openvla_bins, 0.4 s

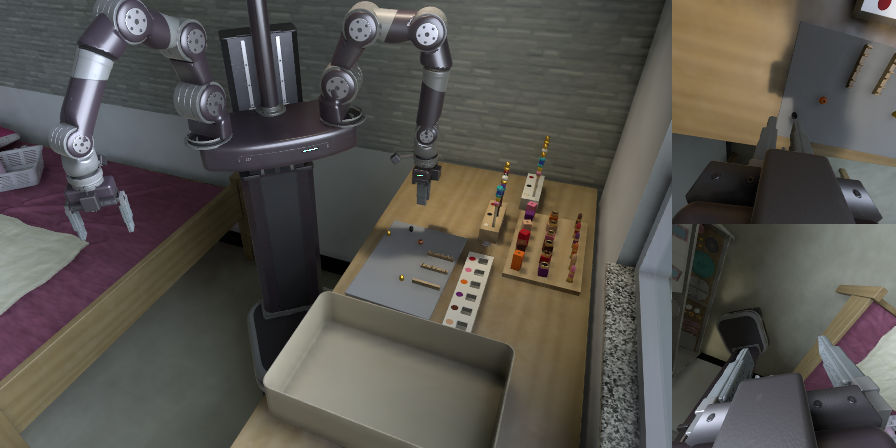R -527 11 1125, 4 81 59, -97 19 -18, 94. L 266 -79 1495, 6 81 59, -42 56 -72, 22. Base. Camera 951, -4 -81 -59

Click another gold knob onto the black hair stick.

128 128 128 128 128 128 255 70 169 134 128 128 128 59 128 128 128
